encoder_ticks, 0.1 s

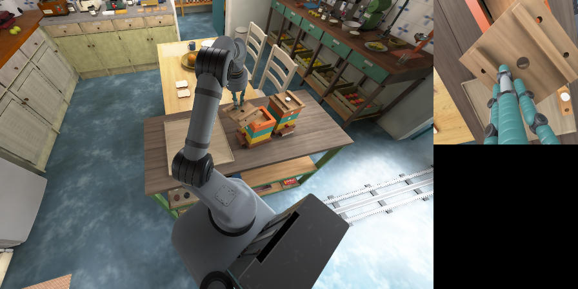R joints -10 69 37 76 -25 67 18, 430 -405 277, 0 -20 -98, -100 4 -1, 25. Torso joints 862. Base. Head -41 55. Camera -6 121 866, 43 -38 -82, -65 -76 0
1940,2837,2473,2912,1761,2808,2251,25,862,0,0,2048,1583,2673

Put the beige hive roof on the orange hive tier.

2030,2789,2508,2835,1741,2861,2271,0,863,0,0,2048,1583,2673
